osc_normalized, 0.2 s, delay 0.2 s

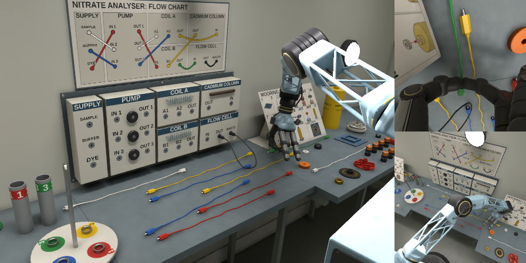R 735 -498 42, 1 18 -98, -94 34 5, 0, tips 0 -9 158, 30 117 164, 0 11 160, -30 115 165. Base. Camera 13 701 652, 67 -65 -37, -68 -73 3

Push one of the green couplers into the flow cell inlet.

[-0.002, 0.012, 0.015, 0.000, 0.000, 0.000, 1.00, 0.000, 0.006, -0.006, 0.000, -0.004, 0.007, 0.000, -0.008, -0.006, 0.000, 0.006, 0.000, 0.000, 0.000, 0.000]
